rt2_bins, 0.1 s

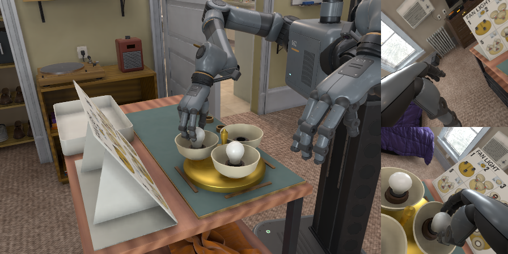R 513 179 121, 0 1 -100, 67 74 1, 42, tips 10 17 123, 26 75 125, 6 75 125, -14 43 57. L 351 572 277, 0 0 -100, -94 -35 0, 96, tips 17 13 122, 29 -106 123, 6 -107 125, -18 -107 121. Camera 630 1012 518, -11 -90 -41, -99 13 -3

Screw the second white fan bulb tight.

0 128 128 136 128 128 128 131 128 126 128 128 130 128 128 130 128 128 128 128 128 128 128 128 128 128 0 128 128 128 128 128 128 128 128 128 128 128 128
